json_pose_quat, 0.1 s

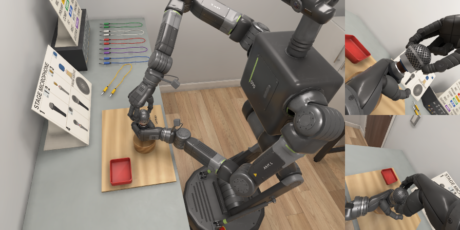R 483 -77 208, 0 0 -100, 83 56 0, 47, tips 15 14 124, 23 77 125, 6 76 125, -10 43 56, -22 42 51. L 515 -131 129, 50 -86 6, -86 -50 0, 8, tips 15 -16 124, 17 -40 87, 5 -38 71, -10 -34 65, -20 -32 64. Base. Camera 525 587 951, -16 -65 -74, -98 18 5
{"right": {"position": [0.483, -0.077, 0.208], "rotation": [0.001, -0.470, -0.883, -0.001], "gripper": 0.047, "thumb": [0.015, 0.014, 0.124], "index": [0.023, 0.077, 0.125], "middle": [0.006, 0.076, 0.125], "ring": [-0.010, 0.043, 0.056], "little": [-0.022, 0.042, 0.051]}, "left": {"position": [0.515, -0.131, 0.129], "rotation": [0.364, 0.592, -0.342, 0.633], "gripper": 0.008, "thumb": [0.015, -0.016, 0.124], "index": [0.017, -0.040, 0.087], "middle": [0.005, -0.038, 0.071], "ring": [-0.010, -0.034, 0.065], "little": [-0.020, -0.032, 0.064]}, "base": [0.000, 0.000, 0.000]}

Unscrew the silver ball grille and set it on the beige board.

{"right": {"position": [0.490, -0.089, 0.239], "rotation": [0.001, -0.478, -0.879, -0.002], "gripper": 0.032, "thumb": [0.015, 0.036, 0.120], "index": [0.022, 0.065, 0.123], "middle": [0.006, 0.064, 0.122], "little": [-0.021, 0.041, 0.051]}, "left": {"position": [0.515, -0.132, 0.129], "rotation": [0.363, 0.594, -0.342, 0.631], "gripper": 0.010, "middle": [0.005, -0.041, 0.064], "ring": [-0.010, -0.038, 0.059], "little": [-0.018, -0.032, 0.064]}}
